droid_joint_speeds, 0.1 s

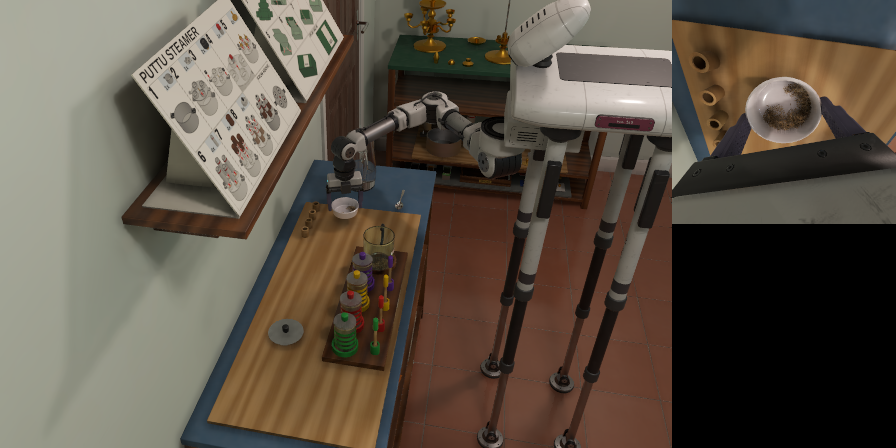R joints 59 92 -97 106 90 -82 118, 723 -48 860, -1 1 -100, -94 -33 0, 93. Torso joints 645. Base. Camera 353 1681 2113, 18 -78 -60, -98 -21 -2

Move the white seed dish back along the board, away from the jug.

[-0.13, 0.30, 0.17, -0.05, 0.34, -0.08, 0.68, 0.24, -0.138, 0.000, 0.000, 0.00]
